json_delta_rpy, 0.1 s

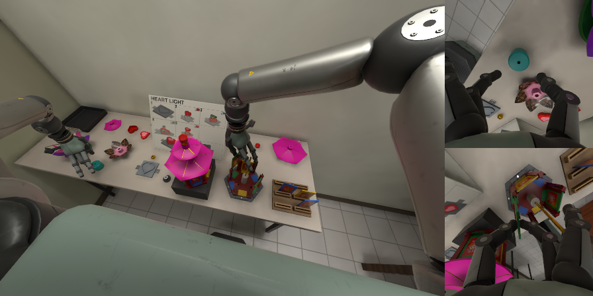R 478 37 981, -6 -9 -99, -48 -87 11, 0, tips 0 -10 144, 23 79 145, 0 6 146, -23 87 141. L 371 754 865, -2 -2 -100, 79 61 -3, 62, tips 0 41 145, 23 -103 129, 0 -39 147, -23 -103 129. Base. Head 13 53. Camera 127 21 1498, 58 13 -81, 22 -98 0

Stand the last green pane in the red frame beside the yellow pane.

{"right": {"position": {"x": -0.5, "y": -0.1, "z": -10.7}}}
